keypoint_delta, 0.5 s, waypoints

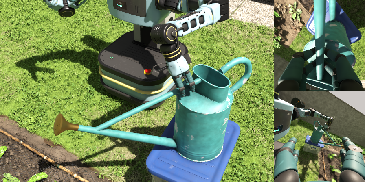R -349 632 1400, 80 7 -60, -52 -43 -74, 112, tips 19 -66 131, 19 66 131, -19 66 131, -19 -66 131. L 155 753 871, 37 90 -22, -17 30 94, 0, tips 19 6 130, 19 -5 130, -19 -4 130, -19 7 132. Camera 1310, -2 65 76, 100 3 0

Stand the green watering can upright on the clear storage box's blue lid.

R500500500r500500500 L498498501490515549508485452t500531501i500465501m500464501r500534500
